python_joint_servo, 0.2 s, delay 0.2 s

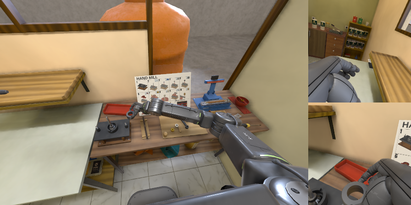R joints 56 28 -74 100 39 -44 83, 528 69 182, -8 66 -74, 99 13 0, 29, tips 13 11 105, 12 66 105, 6 38 53, -9 35 47, -18 35 43. L joints 13 142 -4 142 -111 78 5, 399 421 481, 79 25 -56, 30 -95 0, 81, tips 13 10 103, 18 -89 104, 3 -89 105, -11 -90 102, -24 -88 86. Torso joints 776. Base. Head -9 46. Camera 133 -11 667, 69 -10 -72, -15 -99 0
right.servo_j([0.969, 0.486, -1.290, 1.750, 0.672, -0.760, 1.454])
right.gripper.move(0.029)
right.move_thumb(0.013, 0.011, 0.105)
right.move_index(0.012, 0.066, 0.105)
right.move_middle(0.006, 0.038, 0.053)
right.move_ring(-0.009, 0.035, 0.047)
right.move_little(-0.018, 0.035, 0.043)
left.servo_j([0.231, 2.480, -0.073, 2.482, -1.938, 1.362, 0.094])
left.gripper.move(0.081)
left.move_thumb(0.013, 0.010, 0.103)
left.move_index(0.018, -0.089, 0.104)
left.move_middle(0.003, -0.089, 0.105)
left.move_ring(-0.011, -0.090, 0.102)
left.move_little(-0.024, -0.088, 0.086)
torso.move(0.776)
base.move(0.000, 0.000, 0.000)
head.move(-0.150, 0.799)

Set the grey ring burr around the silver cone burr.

right.servo_j([1.179, 0.228, -1.360, 1.536, 1.040, -0.732, 1.152])
right.gripper.move(0.014)
right.move_thumb(0.015, 0.027, 0.103)
right.move_index(0.014, 0.051, 0.103)
right.move_ring(-0.009, 0.036, 0.046)
left.servo_j([0.233, 2.480, -0.075, 2.484, -1.939, 1.362, 0.094])
